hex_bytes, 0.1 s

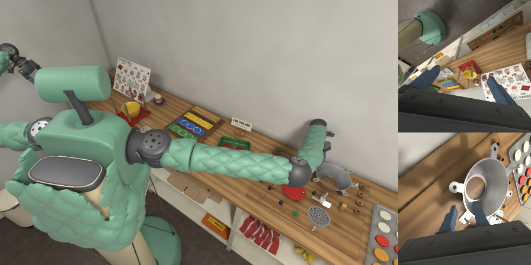R 692 980 768, 22 89 -39, 44 -45 -77, 36. L -971 674 1156, 42 91 5, -12 0 99, 110. Base. Camera 1098, -1 70 71, 100 1 0

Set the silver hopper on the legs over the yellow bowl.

8067FF88C800800800ACA800800800800800800000800800800
